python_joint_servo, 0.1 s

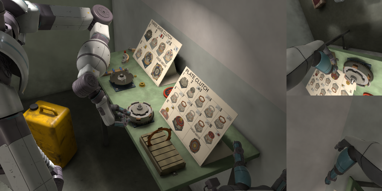R joints 22 34 32 95 79 -52 62, 700 -599 1232, 66 74 11, 74 -62 -24, 119, tips 21 -14 152, 30 130 154, 6 130 155. L joints 82 30 -114 134 13 -79 -15, 458 -18 943, 86 22 -46, 13 77 62, 0, tips 21 -44 154, 24 -73 155, 8 -54 93. Torso joints 561. Camera 264 -1004 1827, 21 77 -61, 96 -26 0
right.servo_j([0.376, 0.595, 0.550, 1.652, 1.373, -0.913, 1.079])
right.gripper.move(0.119)
right.move_thumb(0.021, -0.014, 0.152)
right.move_index(0.030, 0.130, 0.154)
right.move_middle(0.006, 0.130, 0.155)
left.servo_j([1.430, 0.523, -1.987, 2.346, 0.232, -1.371, -0.258])
left.gripper.move(0.000)
left.move_thumb(0.021, -0.044, 0.154)
left.move_index(0.024, -0.073, 0.155)
left.move_middle(0.008, -0.054, 0.093)
torso.move(0.561)

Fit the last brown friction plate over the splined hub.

right.servo_j([0.377, 0.595, 0.550, 1.653, 1.373, -0.913, 1.080])
left.servo_j([1.378, 0.527, -1.933, 2.336, 0.153, -1.326, -0.159])
